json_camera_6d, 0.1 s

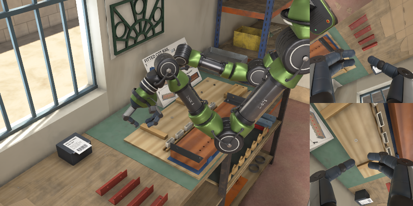R 95 -62 1646, 2 85 53, 51 45 -73, 26, tips 0 -22 130, 12 21 131, -12 21 131. L -43 80 1136, -6 85 53, -95 12 -29, 26, tips 0 22 129, 12 -21 130, -12 -21 130. Base. Camera 1033, -2 -84 -54
{"right": {"position": [0.095, -0.062, 1.646], "rotation": [0.858, -0.292, 0.423, 0.513, 0.447, -0.732], "gripper": 0.026, "thumb": [0.000, -0.022, 0.130], "index": [0.012, 0.021, 0.131], "middle": [-0.012, 0.021, 0.131]}, "left": {"position": [-0.043, 0.080, 1.136], "rotation": [0.313, 0.520, -0.795, -0.948, 0.120, -0.295], "gripper": 0.026, "thumb": [0.000, 0.022, 0.129], "index": [0.012, -0.021, 0.130], "middle": [-0.012, -0.021, 0.130]}, "base": [0.000, 0.000, 0.000]}

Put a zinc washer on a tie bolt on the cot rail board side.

{"right": {"position": [0.088, -0.084, 1.665], "rotation": [0.884, -0.265, 0.386, 0.468, 0.471, -0.748], "gripper": 0.026, "thumb": [0.000, -0.023, 0.130], "index": [0.012, 0.021, 0.130], "middle": [-0.012, 0.021, 0.131]}, "left": {"position": [-0.043, 0.081, 1.136], "rotation": [0.314, 0.520, -0.795, -0.948, 0.121, -0.295], "gripper": 0.026, "thumb": [0.000, 0.022, 0.129], "index": [0.012, -0.021, 0.130], "middle": [-0.012, -0.021, 0.131]}, "base": [0.000, 0.000, 0.000]}
